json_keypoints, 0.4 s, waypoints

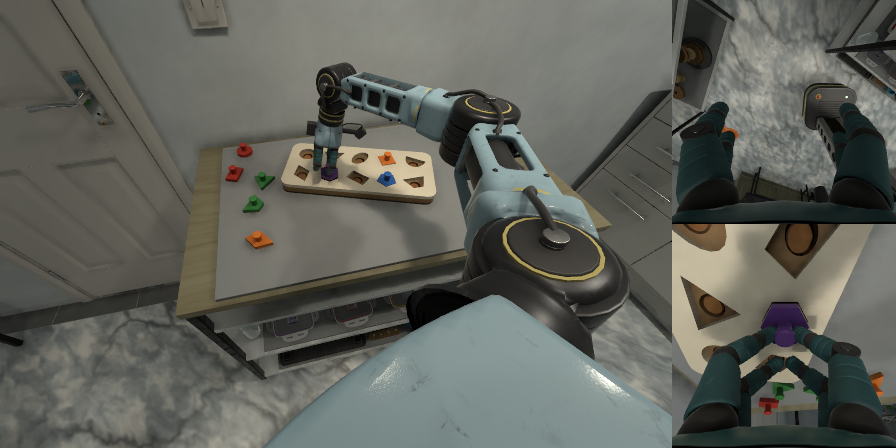R 557 -424 76, 11 14 -98, -77 64 0, 12, tips 19 -13 131, 19 15 131, -19 9 129, -19 -8 129. L 382 421 246, 0 0 -100, 0 -100 0, 112, tips 19 66 131, 19 -66 131, -19 -66 131, -19 66 131. Base. Head -43 51. Camera 109 -52 546, 46 -43 -78, -68 -73 0
{"right": {"points": [544.2, -439.9, 194.5, 569.6, -433.9, 76.3, 544.9, -413.4, 76.3], "thumb": [18.6, -13.0, 130.9], "index": [18.6, 15.2, 131.1], "middle": [-18.6, 9.1, 129.0], "ring": [-18.6, -7.7, 128.8]}, "left": {"points": [382.0, 421.2, 366.5, 381.8, 355.3, 246.5, 381.8, 487.0, 246.5], "thumb": [18.6, 66.1, 131.0], "index": [18.6, -66.0, 131.1], "middle": [-18.6, -66.0, 131.1], "ring": [-18.6, 66.1, 131.0]}, "base": [0.0, 0.0, 0.000], "head": [-0.753, 0.892]}

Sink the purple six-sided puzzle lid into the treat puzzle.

{"right": {"points": [544.0, -439.8, 183.0, 564.9, -430.0, 64.8, 549.5, -417.3, 64.8], "thumb": [18.6, -9.1, 129.7], "index": [18.6, 9.0, 129.1], "middle": [-18.6, 9.4, 129.0], "ring": [-18.6, -8.1, 128.8]}, "left": {"points": [381.7, 421.1, 366.6, 381.6, 355.3, 246.6, 381.5, 487.0, 246.6]}, "base": [0.1, 0.1, 0.000]}
